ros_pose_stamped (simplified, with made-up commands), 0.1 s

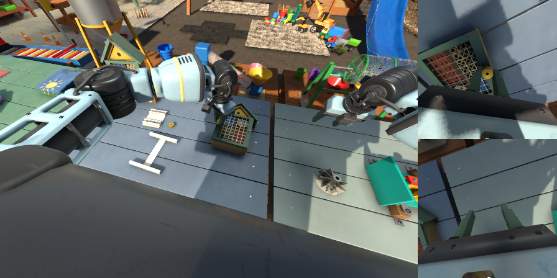R 634 -312 138, 35 -3 -94, -6 -100 1, 59. L 581 80 80, 0 0 -100, 61 79 0, 23. Base. Head 15 56. Camera 185 19 532, 54 15 -83, 26 -97 0
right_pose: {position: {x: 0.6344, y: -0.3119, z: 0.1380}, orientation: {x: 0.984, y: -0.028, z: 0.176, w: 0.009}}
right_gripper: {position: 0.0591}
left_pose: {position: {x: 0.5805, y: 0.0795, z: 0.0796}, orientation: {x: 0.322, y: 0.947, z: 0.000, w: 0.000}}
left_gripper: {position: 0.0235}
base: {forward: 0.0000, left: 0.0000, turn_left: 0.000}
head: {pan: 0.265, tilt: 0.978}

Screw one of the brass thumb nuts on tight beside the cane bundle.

right_pose: {position: {x: 0.6346, y: -0.3119, z: 0.1378}, orientation: {x: 0.984, y: -0.028, z: 0.176, w: 0.009}}
left_pose: {position: {x: 0.5805, y: 0.0797, z: 0.0778}, orientation: {x: 0.322, y: 0.947, z: 0.000, w: 0.000}}
left_gripper: {position: 0.0345}
base: {forward: -0.0001, left: 0.0002, turn_left: 0.000}
head: {pan: 0.265, tilt: 0.977}
